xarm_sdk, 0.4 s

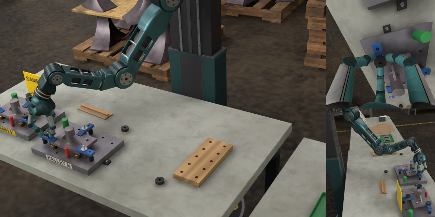R 551 -263 87, 0 0 -100, -72 69 0, 30, tips 0 -23 152, 20 11 152, -20 11 153. Base. Camera 1514 1020 1080, -68 -51 -52, -56 82 -8
arm.set_servo_cartesian([550.5, -262.6, 86.8, -179.9, -0.1, -133.7])
arm.set_gripper_position(170)
arm.move_thumb(0.0, -23.3, 152.3)
arm.move_index(19.8, 11.4, 152.3)
arm.move_middle(-19.9, 11.5, 152.6)
base.move(0.0, 0.0, 0.0)

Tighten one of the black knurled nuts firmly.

arm.set_servo_cartesian([549.9, -262.4, 86.3, -180.1, 0.0, -173.4])
arm.set_gripper_position(79)
arm.move_thumb(0.0, -18.7, 150.4)
arm.move_index(13.7, 7.8, 149.7)
arm.move_middle(-13.3, 7.7, 149.9)
